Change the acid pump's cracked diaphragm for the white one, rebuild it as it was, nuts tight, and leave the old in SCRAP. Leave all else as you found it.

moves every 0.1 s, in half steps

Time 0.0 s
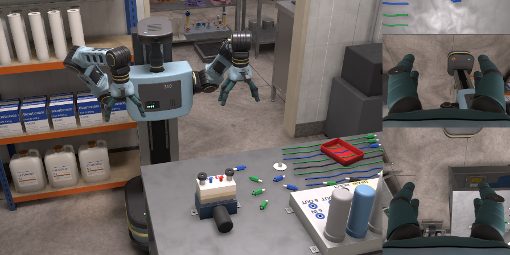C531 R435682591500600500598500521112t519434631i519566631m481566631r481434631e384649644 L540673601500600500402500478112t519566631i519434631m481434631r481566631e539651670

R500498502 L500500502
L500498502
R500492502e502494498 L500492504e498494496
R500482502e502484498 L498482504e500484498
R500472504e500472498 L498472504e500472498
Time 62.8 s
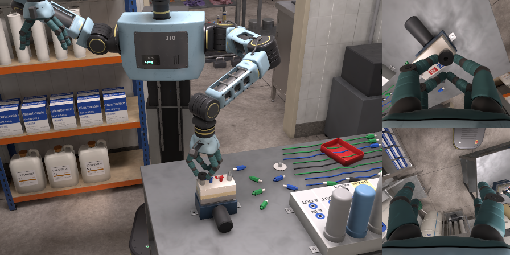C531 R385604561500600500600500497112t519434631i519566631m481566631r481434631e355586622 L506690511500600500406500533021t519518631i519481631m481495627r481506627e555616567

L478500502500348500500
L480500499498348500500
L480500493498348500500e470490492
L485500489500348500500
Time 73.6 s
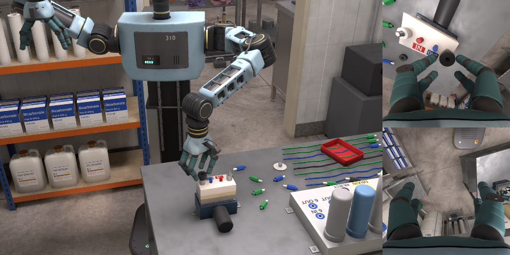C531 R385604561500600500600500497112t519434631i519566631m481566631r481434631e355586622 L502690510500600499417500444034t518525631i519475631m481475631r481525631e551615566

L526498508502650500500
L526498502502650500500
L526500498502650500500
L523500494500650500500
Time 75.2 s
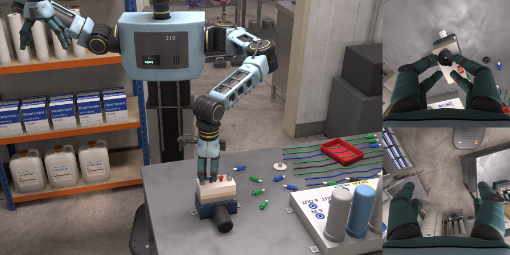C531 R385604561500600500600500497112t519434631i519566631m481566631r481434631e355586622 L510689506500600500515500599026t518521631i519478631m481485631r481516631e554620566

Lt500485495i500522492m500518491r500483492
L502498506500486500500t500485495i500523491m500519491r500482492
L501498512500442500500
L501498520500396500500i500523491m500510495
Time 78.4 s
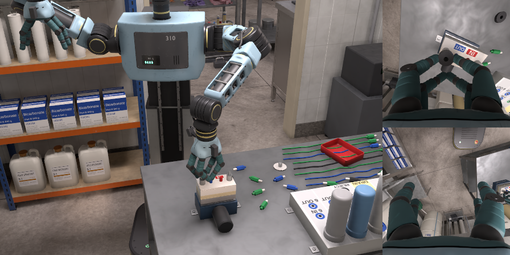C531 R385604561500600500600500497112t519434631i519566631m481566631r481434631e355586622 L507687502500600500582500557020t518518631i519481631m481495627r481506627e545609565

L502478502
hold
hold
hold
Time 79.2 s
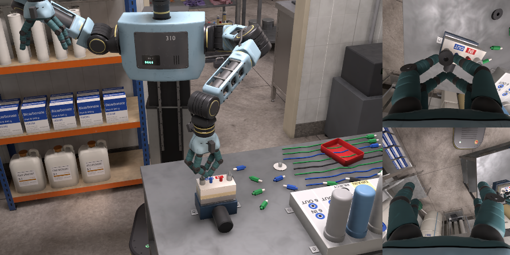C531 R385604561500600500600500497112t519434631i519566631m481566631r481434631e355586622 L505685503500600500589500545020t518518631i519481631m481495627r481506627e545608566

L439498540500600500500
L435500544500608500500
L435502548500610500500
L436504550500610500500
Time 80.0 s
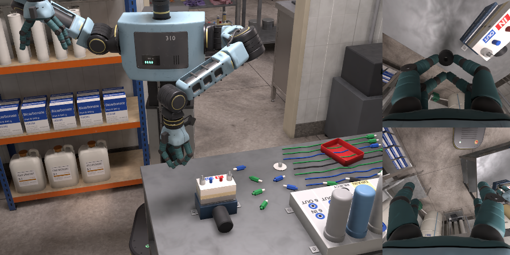C531 R385604561500600500600500497112t519434631i519566631m481566631r481434631e355586622 L483687519501600500570499428020t518518631i519481631m481495627r481506627e540609564

L448554559500602502500
L461582547500582502500
L471608536500562500500
L487624521500536500500
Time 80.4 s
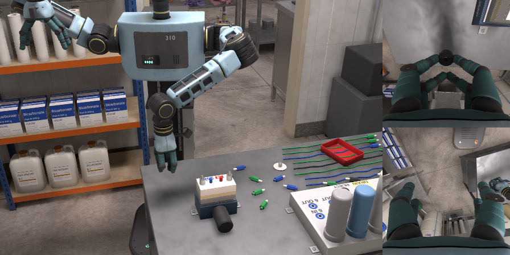C531 R385604561500600500600500497112t519434631i519566631m481566631r481434631e355586622 L475700527500600500525500403020t518518631i519481631m481495627r481506627e536615563

L495624512
L500600506
L502574502
L504548502
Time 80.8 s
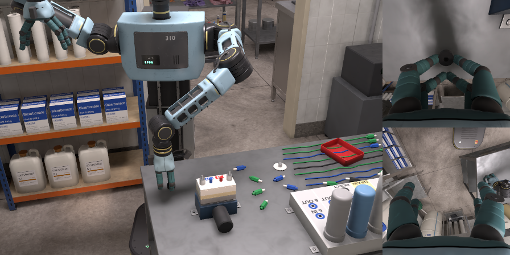C531 R385604561500600500600500497112t519434631i519566631m481566631r481434631e355586622 L474718528500600500517500402020t518518631i519481631m481495627r481506627e531625562

L504532502t500489496i500517493m500508496r500492496
L504518502t500496499i500506498m500503499r500497499
L502508500t500501500i500499500m500499500r500501500
Lt500503500i500497500m500497500r500503500
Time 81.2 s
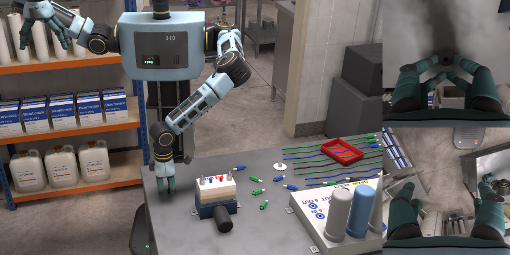C531 R385604561500600500600500497112t519434631i519566631m481566631r481434631e355586622 L474723528500600500518500402022t518518631i519480631m481494627r481507627e531628562

Lt500505500i500496500m500495500r500505500
L502500502t500510500i500491500m500485502r500514502
Lt500507500i500493500m500484503r500515503
Lt500504500i500497500m500486503r500513503
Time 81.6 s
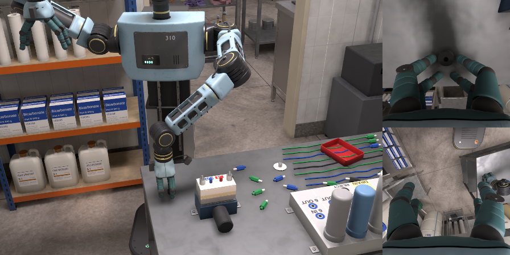C531 R385604561500600500600500497112t519434631i519566631m481566631r481434631e355586622 L474723528500600500518500402037t518527631i519473631m481483629r481518629e530628562

Lm500491502r500509502
hold
Lm500497501
hold
hold
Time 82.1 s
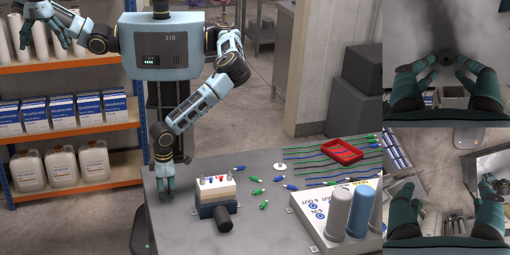C531 R385604561500600500600500497112t519434631i519566631m481566631r481434631e355586622 L474723528500600500518500402038t518527631i519473631m481474631r481526631e530628562

L502474502t500512500i500488500m500486500r500513500
L502444502t500519500i500481500m500476499r500520500
L502406502m500481500
L504378502t500509500m500489500r500511500
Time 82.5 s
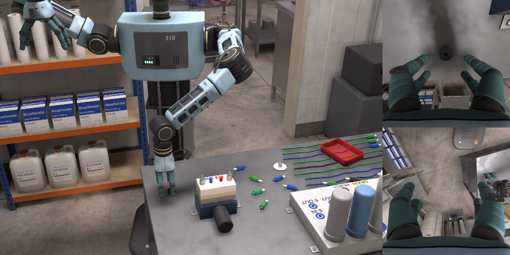C531 R385604561500600500600500497112t519434631i519566631m481566631r481434631e355586622 L474715528500600500518500402068t518543631i519459631m481457631r481541631e533623562

L508362501m500497500
L518358495
L547374481
L579400463502498500500e559452520
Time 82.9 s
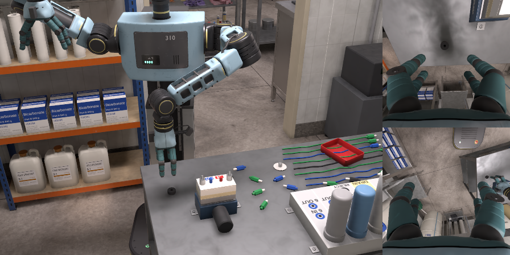C531 R385604561500600500600500497112t519434631i519566631m481566631r481434631e355586622 L477692527500600499518499402075t518546631i519454631m481454631r481546631e539611564

L610438449502496500500
L626468441
L635490439500494500500
L635500439
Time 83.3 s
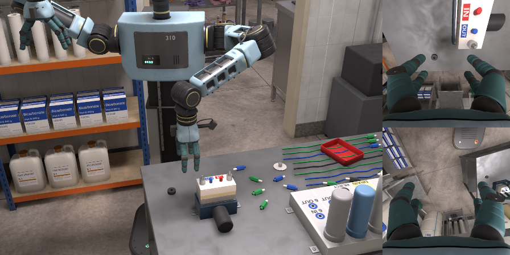C531 R385604561500600500600500497112t519434631i519566631m481566631r481434631e355586622 L496684517499600500520500402076t518546631i519454631m481454631r481546631e551608567

L620522446500496498500
L597546457500496498500
L562576474
L533594488t500496500i500504500m500504500r500496500
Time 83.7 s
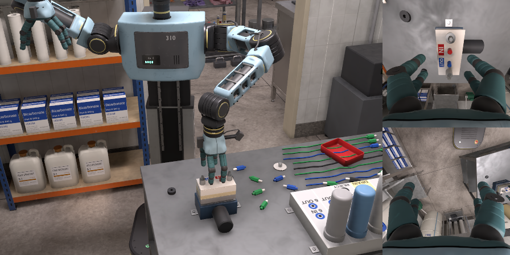C531 R385604561500600500600500497112t519434631i519566631m481566631r481434631e355586622 L514691509499600501522501403076t518546631i519454631m481454631r481546631e557614569

L512594497i500507500m500507500r500493500
L504582502i500503500m500504500r500497500
L500562502t500494500i500509500m500509500r500492500
L500546504t500499500i500499500m500499500r500501500
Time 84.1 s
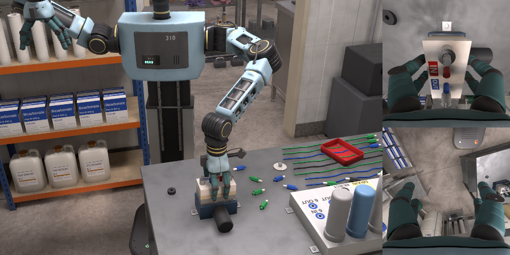C531 R385604561500600500600500497112t519434631i519566631m481566631r481434631e355586622 L515706509500600501523501403066t518541631i519459631m481459631r481541631e556621567

L502526502m500499500
Lt500502500
L502504502
L500500502t500501500
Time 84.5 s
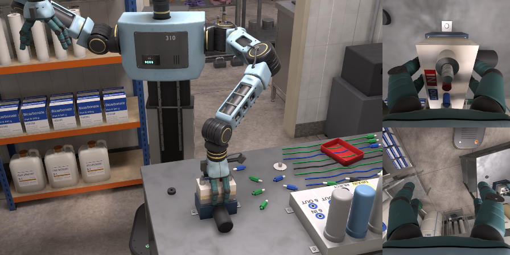C531 R385604561500600500600500497112t519434631i519566631m481566631r481434631e355586622 L516709509500600500523500403067t518541631i519458631m481459631r481542631e555623567

hold
hold
hold
Lt500494500i500506500m500506500r500494500
Lt500488500i500512500m500512500r500488500
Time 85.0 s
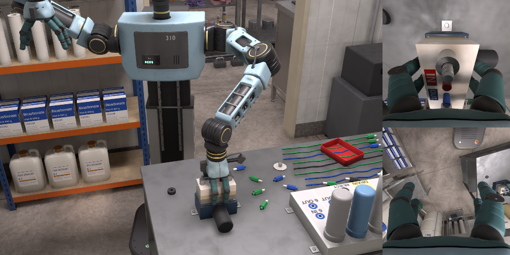C531 R385604561500600500600500497112t519434631i519566631m481566631r481434631e355586622 L515709509500600500523500403063t518539631i519460631m481461631r481540631e555623567

Lt500488500i500512500m500512500r500488500
Lt500499500i500501500m500501500r500499500
Lt500496499i500507499m500507499r500493499
Lt500491498i500515497m500516497r500485497
L502498504t500487498i500520496m500520496r500480496
L502488504t500488498
L502474504
